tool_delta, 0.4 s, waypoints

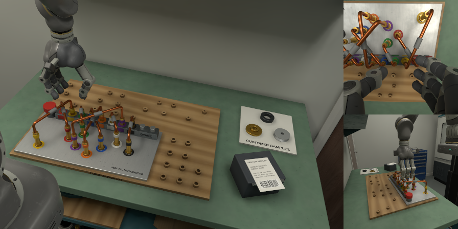R -259 598 773, 1 100 -1, -97 1 24, 53, tips 0 -39 176, 30 38 178, 0 37 178, -30 37 178. Base. Camera 758, 6 65 75, 100 -9 0

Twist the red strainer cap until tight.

R495536508499499440501t500500500i500500500m500501500r500500500 B501500500
